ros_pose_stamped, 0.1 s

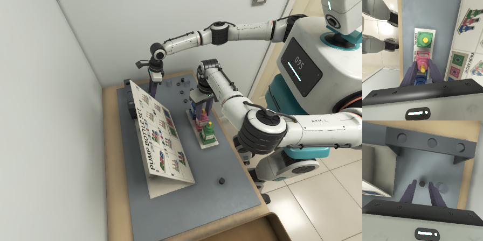R 695 -236 58, 25 7 -96, 25 -97 0, 42. L 431 -27 118, 0 0 -100, 88 48 0, 38. Base. Camera 541 467 754, -1 -59 -81, -100 3 -1
right_pose: {position: {x: 0.6947, y: -0.2361, z: 0.0582}, orientation: {x: -0.983, y: -0.127, z: -0.131, w: 0.017}}
right_gripper: {position: 0.0418}
left_pose: {position: {x: 0.4312, y: -0.0270, z: 0.1184}, orientation: {x: -0.512, y: -0.859, z: 0.000, w: 0.002}}
left_gripper: {position: 0.0378}
base: {forward: 0.0000, left: 0.0000, turn_left: 0.000}

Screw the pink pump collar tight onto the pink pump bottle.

right_pose: {position: {x: 0.6949, y: -0.2361, z: 0.0585}, orientation: {x: -0.983, y: -0.127, z: -0.132, w: 0.017}}
left_pose: {position: {x: 0.4312, y: -0.0273, z: 0.1184}, orientation: {x: -0.523, y: -0.852, z: 0.001, w: 0.001}}
left_gripper: {position: 0.0292}
base: {forward: 0.0000, left: -0.0001, turn_left: 0.000}
